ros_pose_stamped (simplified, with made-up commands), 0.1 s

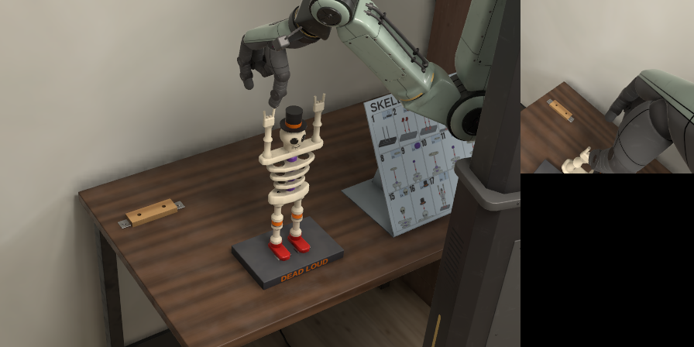R 229 367 411, 3 5 -100, 91 40 5, 31, tips 19 22 149, 20 91 150, 8 52 90, -13 49 80. Base. Camera -1049 777 1216, 76 -25 -60, -28 -96 3
pose: {position: {x: 0.2289, y: 0.3670, z: 0.4113}, orientation: {x: -0.545, y: -0.838, z: -0.031, w: 0.000}}
gripper: {position: 0.0307}
thumb: {thumb_x: 0.0193, thumb_y: 0.0219, thumb_z: 0.1487}
index: {index_x: 0.0197, index_y: 0.0910, index_z: 0.1499}
middle: {middle_x: 0.0082, middle_y: 0.0523, middle_z: 0.0896}
ring: {ring_x: -0.0133, ring_y: 0.0487, ring_z: 0.0796}
base: {forward: 0.0000, left: 0.0000, turn_left: 0.000}

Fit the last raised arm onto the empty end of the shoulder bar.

pose: {position: {x: 0.2448, y: 0.3521, z: 0.4154}, orientation: {x: -0.482, y: -0.876, z: -0.037, w: 0.013}}
gripper: {position: 0.0312}
thumb: {thumb_x: 0.0193, thumb_y: 0.0217, thumb_z: 0.1488}
index: {index_x: 0.0196, index_y: 0.0906, index_z: 0.1498}
middle: {middle_x: 0.0082, middle_y: 0.0524, middle_z: 0.0897}
ring: {ring_x: -0.0133, ring_y: 0.0487, ring_z: 0.0798}
